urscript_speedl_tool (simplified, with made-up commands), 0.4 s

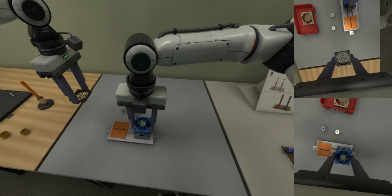R -15 354 213, -1 100 0, 99 1 -11, 59. L -258 296 309, 0 100 0, -12 0 -99, 59. Base. Head -4 46. Camera 429, 0 72 70, 100 0 0

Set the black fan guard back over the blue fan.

right: speedl(in_tool([0.000, 0.001, 0.056, 0.00, 0.00, 0.00]), a=5)
right: rq_move(158)
left: speedl(in_tool([0.000, 0.000, 0.000, 0.00, 0.00, 0.00]), a=5)
left: rq_move(158)
set_base([0.000, 0.000, 0.000])
set_head([0.00, 0.00])
